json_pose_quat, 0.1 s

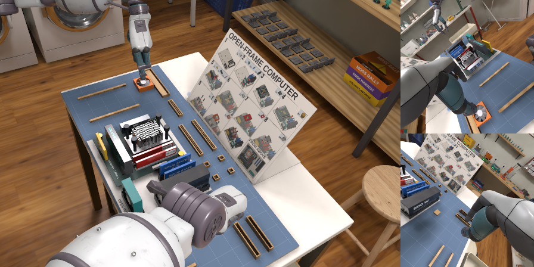R 750 -428 182, 0 0 -100, 95 32 1, 8, tips 21 38 153, 23 79 155, 8 55 93. L 780 221 137, 0 0 -100, 8 100 0, 50, tips 22 -10 154, 22 -105 155, 9 -55 93. Camera 501 -738 926, 33 58 -75, 91 -41 8
{"right": {"position": [0.750, -0.428, 0.182], "rotation": [0.000, 0.585, 0.811, 0.003], "gripper": 0.008, "thumb": [0.021, 0.038, 0.153], "index": [0.023, 0.079, 0.155], "middle": [0.008, 0.055, 0.093]}, "left": {"position": [0.780, 0.221, 0.137], "rotation": [0.002, -0.042, -0.999, 0.001], "gripper": 0.050, "thumb": [0.022, -0.010, 0.154], "index": [0.022, -0.105, 0.155], "middle": [0.009, -0.055, 0.093]}}

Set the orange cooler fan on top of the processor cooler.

{"left": {"position": [0.798, 0.254, 0.120], "rotation": [-0.004, 0.019, -1.000, 0.000], "thumb": [0.022, -0.011, 0.154], "middle": [0.009, -0.054, 0.093]}}
